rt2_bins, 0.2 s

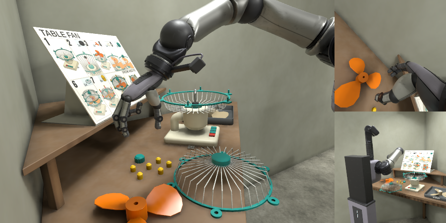R 529 164 948, -1 -1 -100, 75 66 -1, 58, tips 13 4 105, 20 74 106, 5 75 105, -8 34 56. Base. Camera 349 541 1096, 30 -92 -27, -95 -30 -4

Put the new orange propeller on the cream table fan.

0 130 149 98 129 129 133 71 128 128 128 128 128 128 128 128 128 128 128 128 128 128 128
